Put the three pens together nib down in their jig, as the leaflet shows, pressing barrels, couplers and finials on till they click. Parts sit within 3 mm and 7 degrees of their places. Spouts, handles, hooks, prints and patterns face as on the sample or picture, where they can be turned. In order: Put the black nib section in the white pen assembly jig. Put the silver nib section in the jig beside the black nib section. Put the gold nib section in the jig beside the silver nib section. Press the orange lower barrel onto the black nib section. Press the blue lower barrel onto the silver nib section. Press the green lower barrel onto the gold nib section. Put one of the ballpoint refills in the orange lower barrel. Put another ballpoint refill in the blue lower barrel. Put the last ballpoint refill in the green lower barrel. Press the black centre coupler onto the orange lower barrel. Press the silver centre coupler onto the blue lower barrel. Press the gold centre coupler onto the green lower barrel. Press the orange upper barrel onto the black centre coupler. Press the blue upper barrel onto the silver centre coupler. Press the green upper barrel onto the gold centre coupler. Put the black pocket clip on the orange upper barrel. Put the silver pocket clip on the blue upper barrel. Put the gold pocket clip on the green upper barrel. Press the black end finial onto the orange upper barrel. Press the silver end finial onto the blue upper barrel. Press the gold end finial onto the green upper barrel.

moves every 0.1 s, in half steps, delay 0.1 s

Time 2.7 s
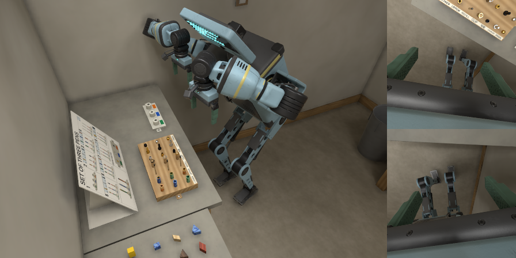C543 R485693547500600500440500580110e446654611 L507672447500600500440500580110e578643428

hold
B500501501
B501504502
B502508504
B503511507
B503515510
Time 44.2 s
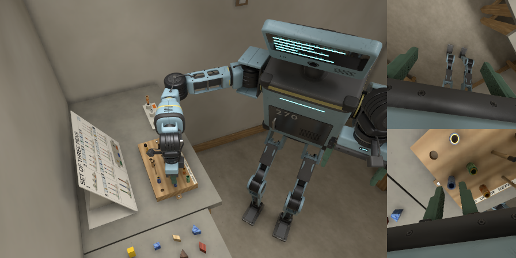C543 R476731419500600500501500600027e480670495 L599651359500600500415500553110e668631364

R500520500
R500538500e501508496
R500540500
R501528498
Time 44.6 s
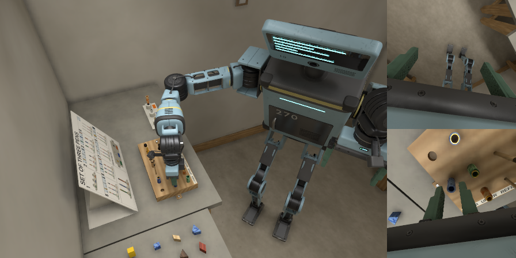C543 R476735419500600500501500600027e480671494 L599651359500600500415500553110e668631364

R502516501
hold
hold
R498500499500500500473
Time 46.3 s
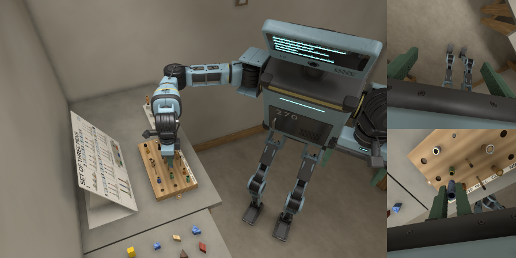C543 R472716432500600499501501600015e479664508 L599651359500600500415500553110e668631364

R470486600
R468492599
R469498597
R470502600
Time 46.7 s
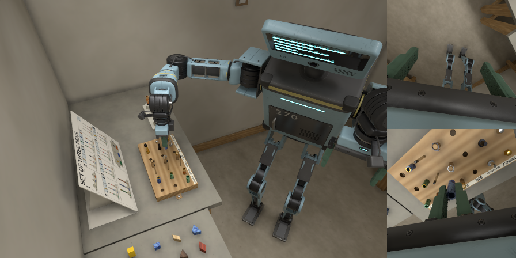C543 R466712453500600499501501600015e481664528 L599651359500600500415500553110e668631364

R470506600
R470510600
R469512597
R469512597
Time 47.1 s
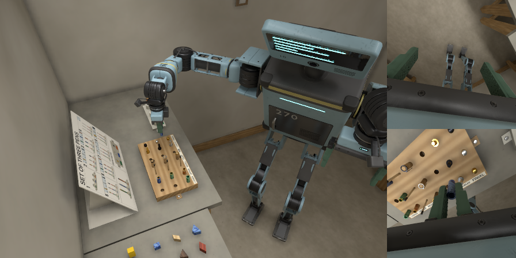C543 R460713476500600499501501600015e488664546 L599651359500600500415500553110e668631364

R470512598e537504560
R470512600e539508555
R470514600e540506551
R468514599e535502541
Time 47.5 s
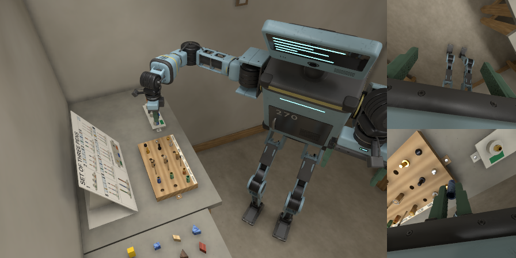C543 R453716497500600499501501600015e497664560 L599651359500600500415500553110e668631364

R468514599502500501500e533502536
R470512600
R470512598
R471516596
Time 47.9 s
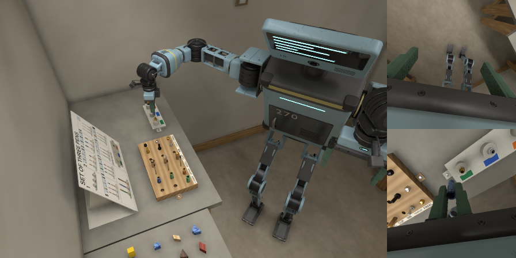C543 R447719519500600500501500600015e505665568 L599651359500600500415500553110e668631364

R473516590
R480516567e511506510
R487516540
R494510517
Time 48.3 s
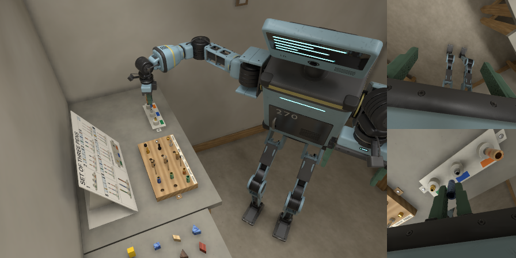C543 R441722538500600500501500600015e509665572 L599651359500600500415500553110e668631364

hold
R500500500
hold
R500504500
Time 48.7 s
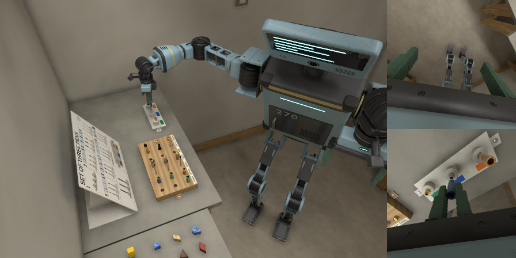C543 R441724541500600500501500600015e510665573 L599651359500600500415500553110e668631364

R498520499
R498536499
R498534499
R500522500
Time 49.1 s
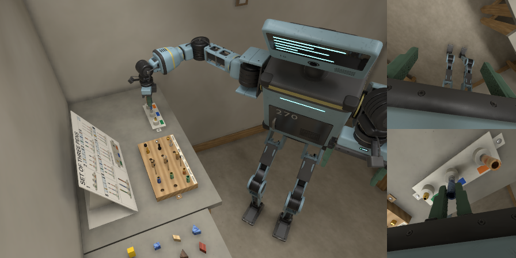C543 R440729541500600500501500600015e509665572 L599651359500600500415500553110e668631364

R500516500
R499522502
R499526504
R498530506
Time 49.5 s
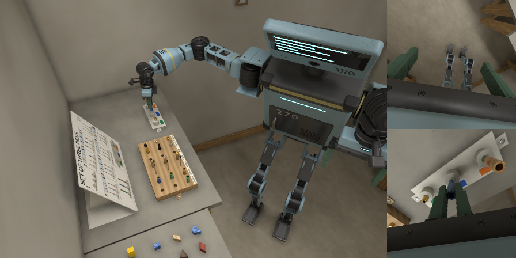C543 R440731540500600500501500600015e509665572 L600651359500600500415500553110e668631364

R498526506
hold
hold
R499512502e500506500
R500500500501500498512e502506501
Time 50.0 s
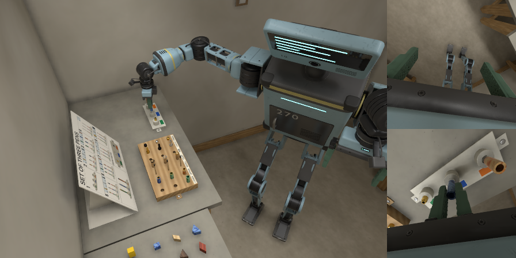C543 R440731540500600500501500600015e508665572 L600651359500600500415500553110e668631364

R500498500500500500500
hold
hold
R500496500
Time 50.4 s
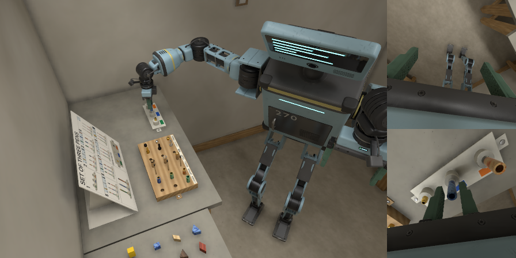C543 R440731541500600500501500600027e509666572 L599651359500600500415500553110e668631364

R500490500
R500482500
R500472500
R502466494
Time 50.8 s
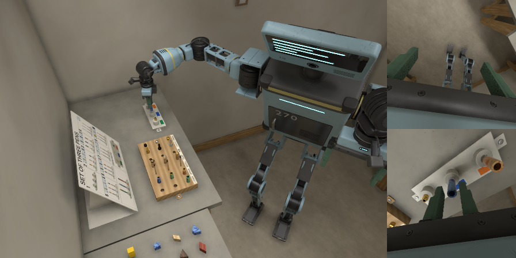C543 R440729541500600500501500600027e509665572 L599651359500600500415500553110e668631364

R512470475
R523478449
R533488424e490504492
R538496407e483506486
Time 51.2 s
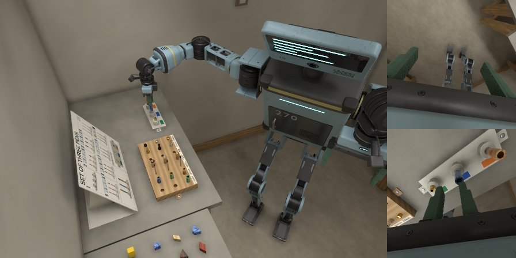C543 R443723535500600500501500600027e509664572 L599651359500600500415500553110e668632364

R543500400e477502480
R545502401e474504477
R543498400
R543500400
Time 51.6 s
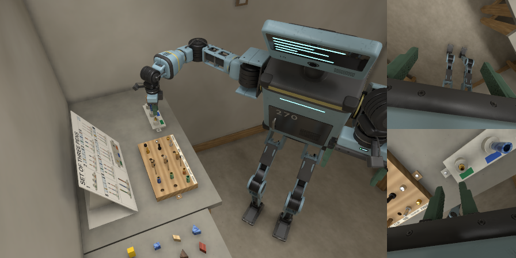C543 R452722514500600500501500600027e505665568 L599651359500600500415500553110e668631364

R545502401
R545500401
R544500403
R542500402
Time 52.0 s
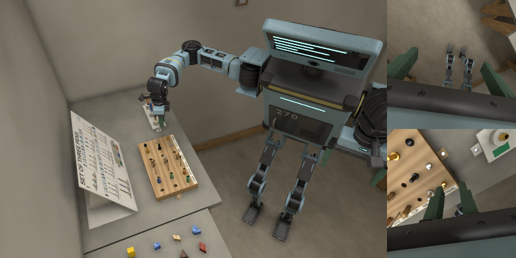C543 R461722492499600500501500600027e496664559 L599651359500600500415500553110e668631364

R543500400
R543500400
R544500403
R544500403
